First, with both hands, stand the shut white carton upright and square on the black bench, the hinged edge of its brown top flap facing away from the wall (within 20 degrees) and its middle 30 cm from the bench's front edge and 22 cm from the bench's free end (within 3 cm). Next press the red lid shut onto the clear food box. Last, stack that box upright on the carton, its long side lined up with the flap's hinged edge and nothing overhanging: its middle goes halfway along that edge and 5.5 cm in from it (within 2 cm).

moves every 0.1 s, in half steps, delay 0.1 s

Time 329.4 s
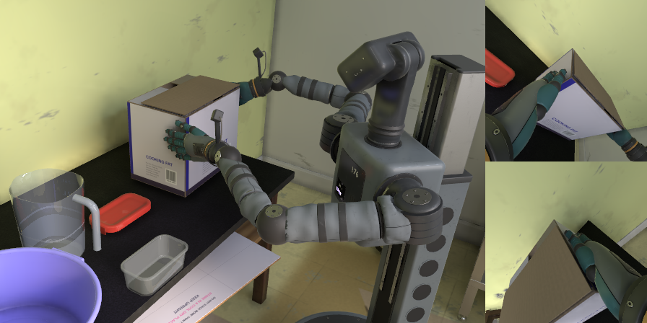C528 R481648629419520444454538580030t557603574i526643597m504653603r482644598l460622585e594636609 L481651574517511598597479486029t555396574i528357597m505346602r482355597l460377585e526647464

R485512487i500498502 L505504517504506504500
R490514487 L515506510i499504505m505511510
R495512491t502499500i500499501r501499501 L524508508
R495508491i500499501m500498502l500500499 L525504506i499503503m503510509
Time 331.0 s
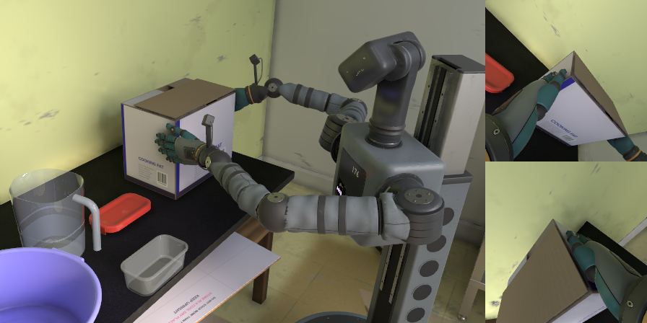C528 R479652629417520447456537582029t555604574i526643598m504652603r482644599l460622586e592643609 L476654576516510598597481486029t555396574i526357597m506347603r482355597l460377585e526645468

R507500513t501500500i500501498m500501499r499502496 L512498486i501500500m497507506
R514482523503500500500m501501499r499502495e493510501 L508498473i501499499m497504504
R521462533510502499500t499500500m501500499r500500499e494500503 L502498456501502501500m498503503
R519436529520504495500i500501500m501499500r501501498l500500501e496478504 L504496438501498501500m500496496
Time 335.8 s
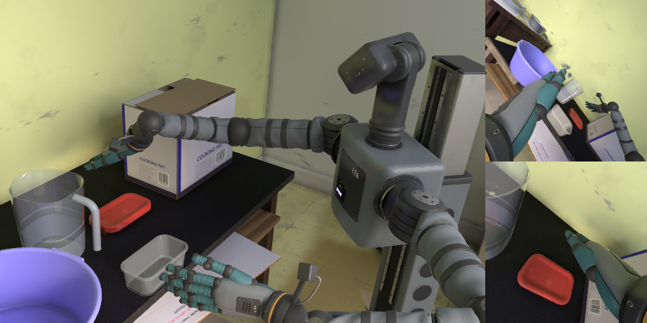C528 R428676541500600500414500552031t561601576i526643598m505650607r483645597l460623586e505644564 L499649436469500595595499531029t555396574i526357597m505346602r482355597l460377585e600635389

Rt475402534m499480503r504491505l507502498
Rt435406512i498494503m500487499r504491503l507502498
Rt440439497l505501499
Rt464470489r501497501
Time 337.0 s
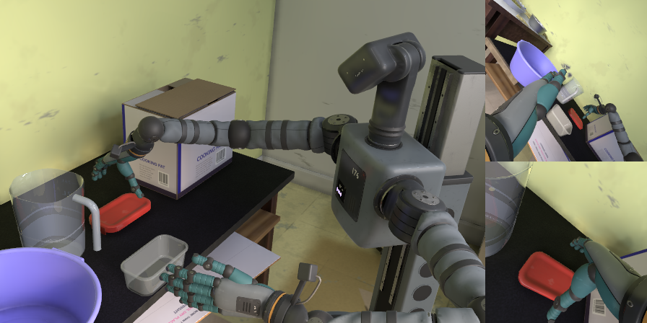C528 R428682541500600500414500552096t515472614i521621615m504622616r488621613l471618592e506647564 L499649436469500595595499531029t555396574i526357597m505346602r482355597l460377585e600635389

R503562500i500493504m500494503r500495503l500497503
R501546499t500504502i500496502m500496502r500496502l500496503
R503532500t500504503
R503520500t501500500i500497501m500498501l500498501
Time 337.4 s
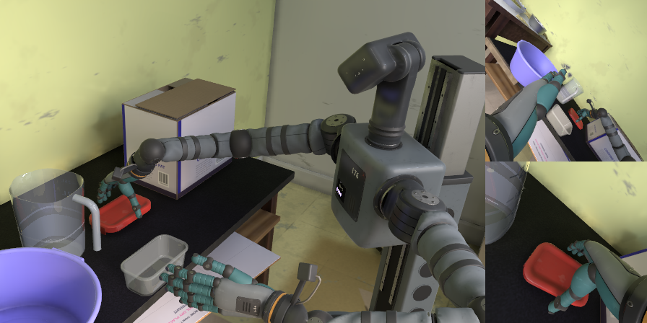C528 R429696541500600500414500552096t515480619i521611621m504612622r488613618l472610598e508654564 L499649436469500595595499531029t555396574i526357597m505346602r482355597l460377585e600635389

Rt500494496i500500501m499500500
R501500501t500502500
Ri500499501m500499501r500500501l500498502
Rt500510505i500493503m500493502r500494503l500494504
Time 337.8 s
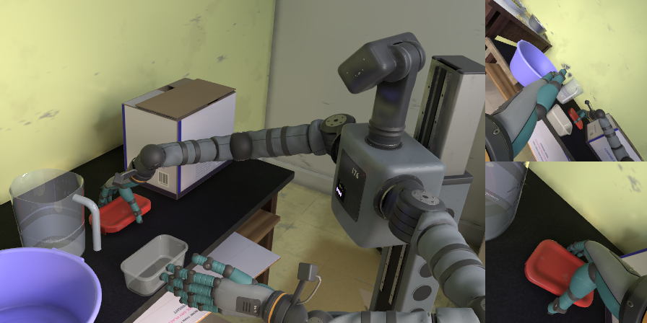C528 R429698541500600500414500552096t515479618i521611622m504611623r488611619l472608599e508655564 L499649436469500595595499531029t555396574i526357597m505346602r482355597l460377585e600635389

Ri500492503m500488502r500488502l500491506
Rt500510503i500494502l500496502
Rt500508502i500496501r500496500
Rt500504501i500497501m500499501r500496500l500498501
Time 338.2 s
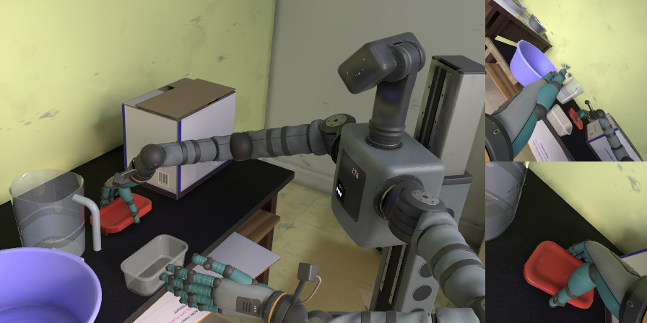C528 R429698541500600500414500552096t515488623i521604625m504600625r488601621l472601604e508655564 L499649436469500595595499531029t555396574i526357597m505346602r482355597l460377585e600635389

Rt500505502i500495502m500498501r500497501l501496502
Rt500507502i500494502m500496501
Rt500510503
Rt500512503i500494502r500499500l500499501
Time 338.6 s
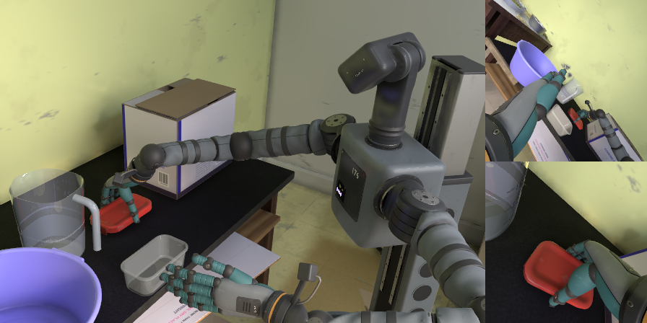C528 R429698541500600500414500552096t515488623i521602625m504600626r488600622l472597606e508655564 L499649436469500595595499531029t555396574i526357597m505346602r482355597l460377585e600635389

Rt500514503
R503496500t500515503i500493502m500496500
R503488500t500515503i499492502r500497501
R506474497t499515503i499491502m500495500
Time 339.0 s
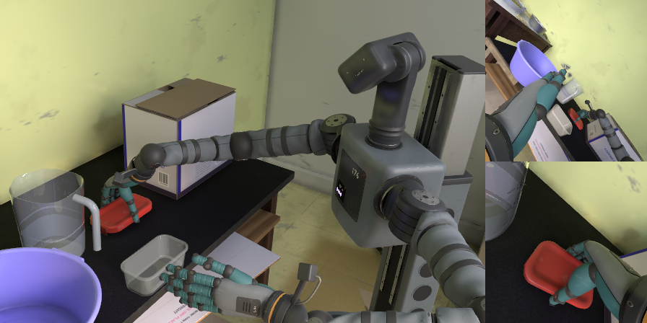C528 R429698541500600500414500552096t515490623i521602625m504600626r488600621l472597606e508655564 L499649436469500595595499531029t555396574i526357597m505346602r482355597l460377585e600635389

R511460492499500499500t499517503i499490502m501494500
R527448476497500497500e494478503
R543442458497500497500t499519503i500491502r500498500
R553446446497500497500t499520503i500490502m500493500
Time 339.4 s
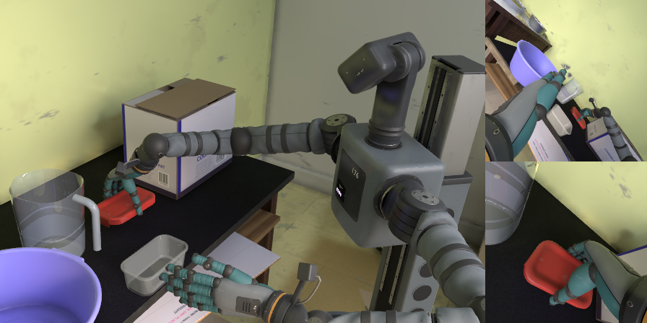C528 R433688537501600499415501552095t515490624i521601626m504600626r488600622l472597606e507652565 L499649436469500595595499531029t555396574i526357597m505346602r482355597l460377585e600635389

R556456437497500494500
R556462432497502494500r500496501
R557468426
R554474423500500497500
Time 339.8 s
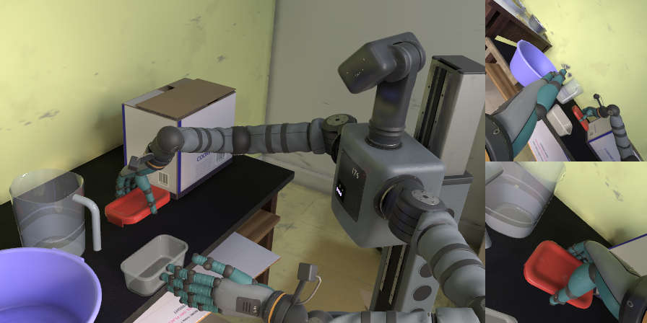C528 R445679523504600497415505553095t515490624i521600626m504600625r488600622l472597606e506650562 L499649436469500595595499531029t555396574i526357597m505346602r482355597l460377585e600635389

R551478420e490490449
R545484417e490484443
R541490413500498500500t499518503i500492502m500494500r500498500e491474445
R534498412500498503500e491464439
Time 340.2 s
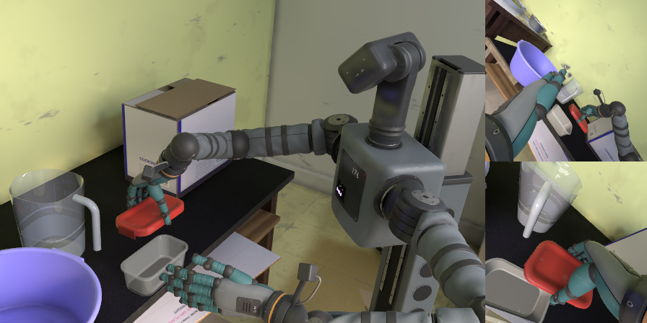C528 R455675505504600498415505552095t515490624i521600626m504600625r488600622l472597606e504648551 L499649436469500595595499531029t555396574i526357597m505346602r482355597l460377585e600635389

R526504411501498504500e496460435
R517508428501498504500e500468442
R509508449501498504500t499519503i500490502m500493500r500496501e502474456
R503508472e502482473
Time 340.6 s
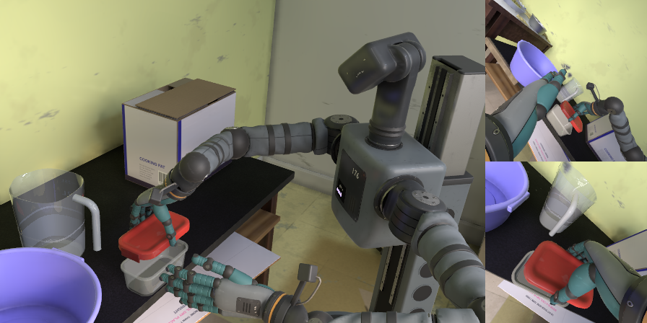C528 R460676487501600500414501551095t515490624i521601626m504600625r488600622l472597606e503640539 L499649435469500595595499531029t555396574i526357597m505346602r482355597l460377585e600635389

R500506489e502494487
R501502499499500501500e500500494
Re500500497
Rt499518503i500492502r501497500
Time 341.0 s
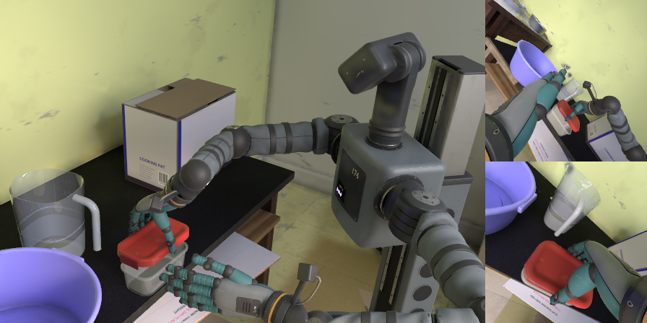C528 R460677484500600500414500551095t515490623i521600626m503600625r487600622l472597606e503638535 L499649436469500595595499531029t555396574i526357597m505346602r482355597l460377585e600635389

hold
hold
hold
R500500503
R500506503500500497500
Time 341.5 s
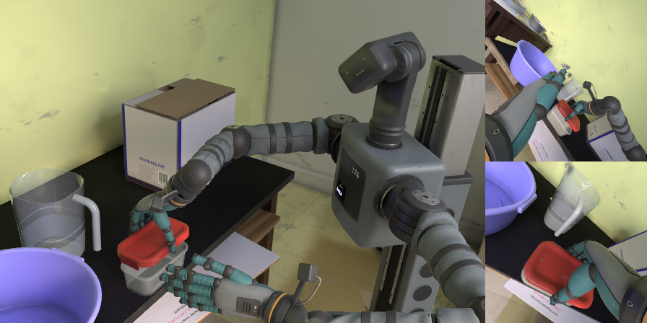C528 R460677484500600499414500551095t515490624i521601626m503600625r488600622l472597606e503638535 L499649436469500595595499531029t555396574i526357597m505346602r482355597l460377585e600635389

R500510503499500496500
R500510503499500496500
R500510503499500496500
R500510503497500494500
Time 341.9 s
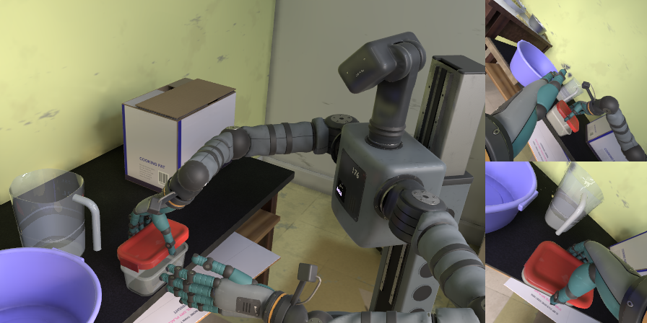C528 R459679484503600499414503551095t515490624i521601626m503600625r488600622l472597606e503639535 L499649436469500595595499531029t555396574i526357597m505346602r482355597l460377585e600635389

R500510503497500494500
R500510503499500496500
R499510501499500496500
R500510500
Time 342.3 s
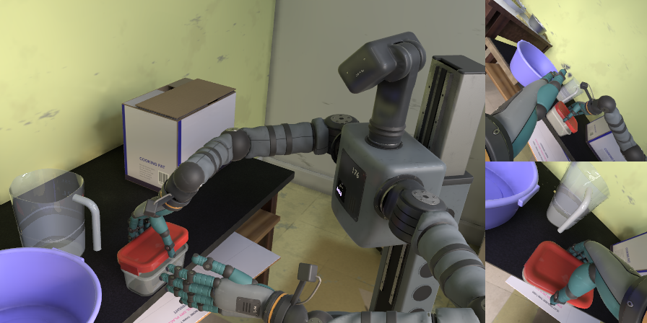C528 R459682484507600498414507551095t515490624i521601626m503600625r488600622l472597606e503640535 L499649436469500595595499531029t555396574i526357597m505346602r482355597l460377585e600635389

R501510501
R503510503
R501510504
R501510501
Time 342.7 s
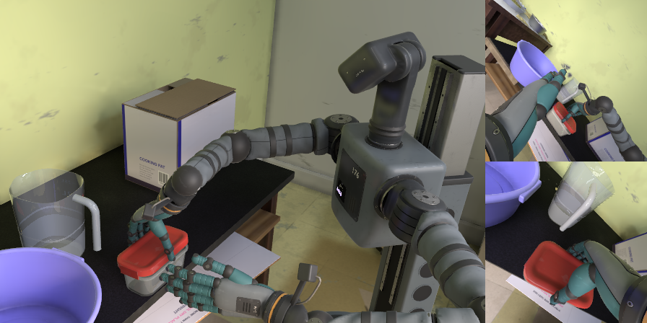C528 R459684484508600497414508551095t515490624i521601626m504600625r488600622l472597606e503641535 L499649436469500595595499531029t555396574i526357597m505346602r482355597l460377585e600635389

R507506499t500518503i500491502r499496501
R511502497
R509502497504500507500
R507506499510500516500
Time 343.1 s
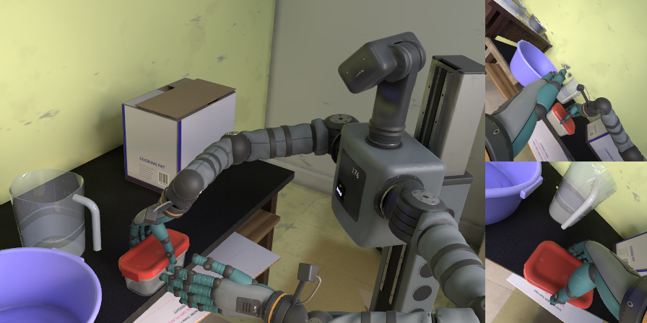C528 R460686484508600497414508551095t515490624i521601626m503600625r487600622l472597606e503642535 L499649436469500595595499531029t555396574i526357597m505346602r482355597l460377585e600635389

R504510499507500513500
R501510501
R500510503
R501512504
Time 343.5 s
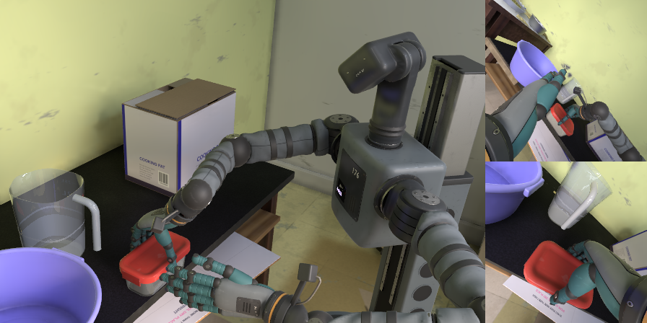C528 R461687483500600502414499551095t515490623i521601626m503600625r487600622l472597606e504643534 L499649436469500595595499531029t555396574i526357597m505346602r482355597l460377585e600635389

R503514503
R503518503t499517503i500492502m501494500r501497500
R503522503 L500500503
R501526501t499516503i500493502m501495501
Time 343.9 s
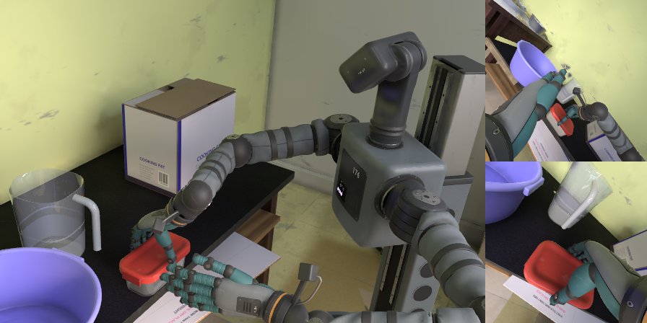C528 R461688483499600501414499551095t515490623i521601626m503599625r487600622l472597606e504644534 L499649436469500595595499531029t555396574i526357597m505346602r482355597l460377585e600635388

R500500503500500500500t500515503m500495501
Rt501516504i500490503m500496501
hold
R504500501r500498500
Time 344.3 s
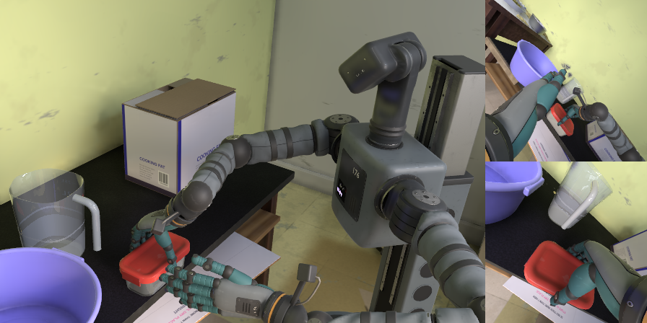C528 R460688483499600501414498551096t514488623i521603625m504599626r488599622l472597606e504644534 L499649436469500595595499531029t555396574i526357597m505346602r482355597l460377585e600635388

Rm500497500
R503502503500500497500
R503500503t502522504i500489503m500496500
R504482507t501524504i499488503m500495500r500497501
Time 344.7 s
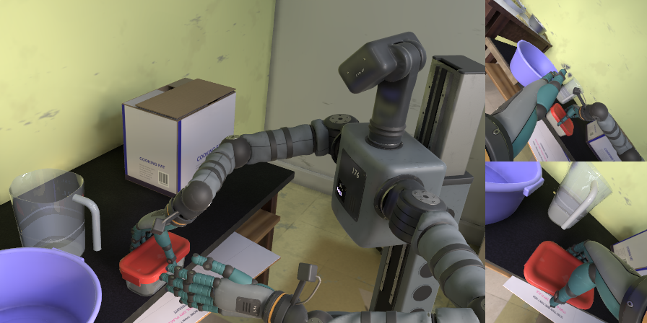C528 R460688483499600501414499551096t514488623i521603625m504599626r488599621l472597606e504644534 L499649436469500595595499531029t555396574i526357597m505346602r482355597l460377585e600635389

R505456511501502499500e496468504
R507426524501502496500t500522504m500494500e491438511
R509408541502504493500e494418528
R509404555503506492500e499410537
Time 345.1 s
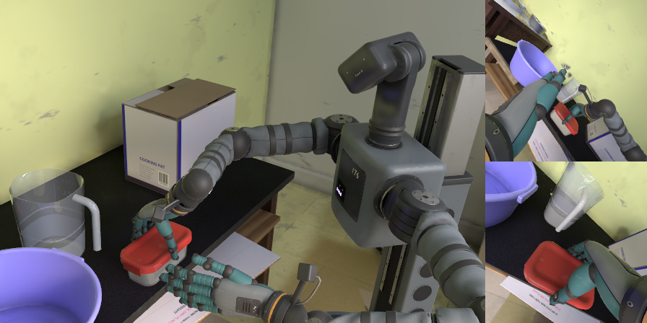C528 R461679486501600502415500552096t515490623i521602625m504599626r488599622l472597606e503637536 L499649436469500595595499531029t555396574i526357597m505346602r482355597l460377585e600635389

R510408562503506492500e506412541
R512412567503506492500e515416547
R513414571503506492500t499522504i500488503r500498500e522418546
R513418574503504492500e529422547
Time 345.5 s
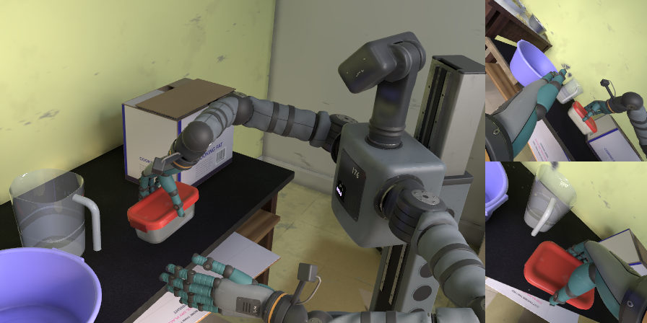C528 R464659499507600504417504556096t515489623i521602625m504599626r488599622l472597606e504618547 L499649436469500595595499531029t555396574i526357597m505346602r482355597l460377585e600635389

R511420575503504492500e533428546
R511422578502504493500e539432543
R511426581503504494500e544438543
R511428584501504496500e546446542
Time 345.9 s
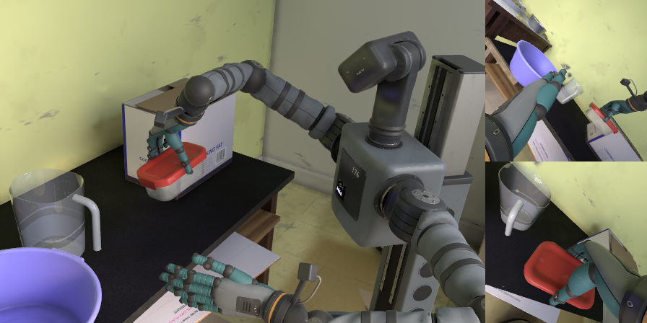C528 R466642515513599505419508559096t515489623i521602625m504599626r488600621l472597606e512601558 L499649436469500595595499531029t555396574i526357597m505346602r482355597l460377585e600635389

R508430586501504496500e549452539
R507436591e547464540
R508440592e539480543
R507446593500502500500t498522504m501495500r500497501e530496546
